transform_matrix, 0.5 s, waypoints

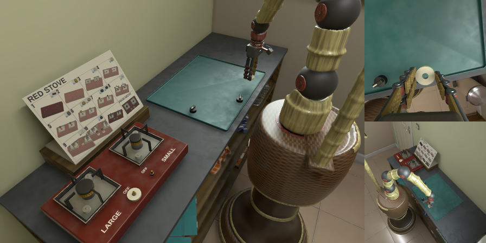R 258 -429 89, 0 -1 -100, -42 -91 1, 44. Base. Camera 245 816 816, 24 -70 -67, -95 -31 -2
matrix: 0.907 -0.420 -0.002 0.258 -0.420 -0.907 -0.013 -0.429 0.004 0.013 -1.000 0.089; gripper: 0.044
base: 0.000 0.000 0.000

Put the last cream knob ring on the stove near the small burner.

matrix: 0.907 -0.420 -0.001 0.324 -0.420 -0.907 0.003 -0.234 -0.002 -0.003 -1.000 0.106; gripper: 0.039
